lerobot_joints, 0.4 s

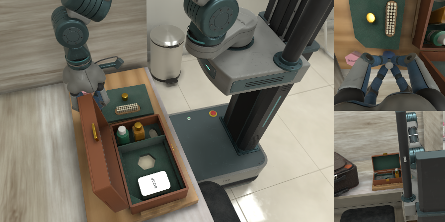R joints -30 23 26 114 0 40 -41, 557 131 105, 0 0 -100, 66 75 0, 18, tips 0 -19 158, 19 0 158, 0 18 158, -18 0 158. Torso joints 583. Base. Camera 503 662 698, -21 -59 -78, -96 27 5
{"j1.pos": -30.4, "j2.pos": 22.8, "j3.pos": 26.1, "j4.pos": 114.4, "j5.pos": 0.1, "j6.pos": 39.5, "j7.pos": -41.4, "grip.pos": 11, "thumb_x.pos": 0.0, "thumb_y.pos": -19.1, "thumb_z.pos": 158.2, "index_x.pos": 18.7, "index_y.pos": 0.0, "index_z.pos": 158.1, "middle_x.pos": 0.0, "middle_y.pos": 17.8, "middle_z.pos": 158.4, "ring_x.pos": -18.2, "ring_y.pos": 0.0, "ring_z.pos": 158.3, "t1.pos": 583.2, "forward.pos": 0.0, "left.pos": 0.0, "turn_left.pos": 0.0}

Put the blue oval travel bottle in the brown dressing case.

{"j1.pos": -30.2, "j2.pos": 22.5, "j3.pos": 21.6, "j4.pos": 114.0, "j5.pos": 0.1, "j6.pos": 44.5, "j7.pos": -41.3, "grip.pos": 1, "thumb_x.pos": 0.0, "thumb_y.pos": -10.4, "thumb_z.pos": 152.7, "index_x.pos": 6.7, "index_y.pos": 0.0, "index_z.pos": 150.8, "middle_x.pos": 0.0, "middle_y.pos": 4.7, "middle_z.pos": 151.0, "ring_x.pos": -5.9, "ring_y.pos": 0.0, "ring_z.pos": 151.1, "t1.pos": 583.3, "forward.pos": 0.1, "left.pos": 0.0, "turn_left.pos": 0.0}
